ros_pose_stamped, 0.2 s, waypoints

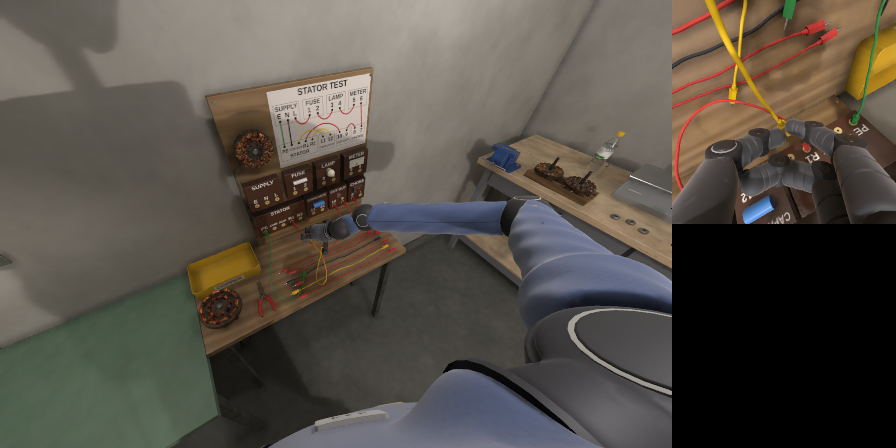R 837 -168 127, 63 30 -72, 11 88 45, 0, tips 0 -9 174, 15 10 174, -15 -25 120. Base. Head -20 45. Camera 133 -36 930, 66 -23 -72, -34 -94 0
pose: {position: {x: 0.8374, y: -0.1680, z: 0.1266}, orientation: {x: 0.127, y: 0.919, z: 0.204, w: 0.313}}
gripper: {position: 0.0000}
thumb: {thumb_x: 0.0000, thumb_y: -0.0089, thumb_z: 0.1739}
index: {index_x: 0.0152, index_y: 0.0103, index_z: 0.1739}
middle: {middle_x: -0.0152, middle_y: -0.0250, middle_z: 0.1196}
base: {forward: 0.0000, left: 0.0000, turn_left: 0.000}
head: {pan: -0.342, tilt: 0.792}

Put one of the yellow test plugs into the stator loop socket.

pose: {position: {x: 0.8774, y: -0.1703, z: 0.1234}, orientation: {x: 0.158, y: 0.914, z: 0.193, w: 0.320}}
thumb: {thumb_x: 0.0000, thumb_y: 0.0099, thumb_z: 0.1626}
index: {index_x: 0.0152, index_y: -0.0102, index_z: 0.1630}
middle: {middle_x: -0.0152, middle_y: -0.0253, middle_z: 0.1200}
